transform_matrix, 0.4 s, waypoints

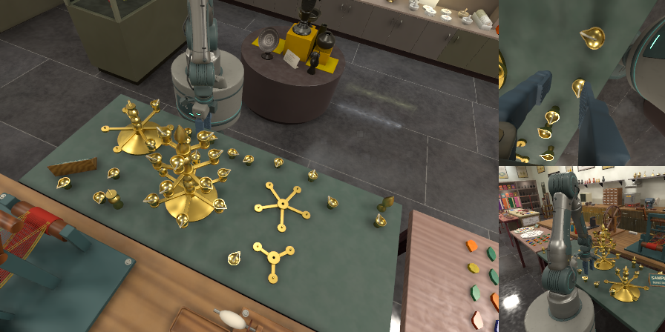R 292 217 90, -2 0 -100, -95 -30 2, 50. Base. Camera 873 710 878, -53 -26 -81, -54 84 9
matrix: 0.299 -0.954 -0.025 0.292 -0.954 -0.299 -0.001 0.217 -0.007 0.024 -1.000 0.090; gripper: 0.050
base: 0.000 0.000 0.000

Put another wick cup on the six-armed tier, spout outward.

matrix: 0.393 -0.919 -0.025 0.262 -0.920 -0.393 -0.008 0.222 -0.003 0.026 -1.000 0.057
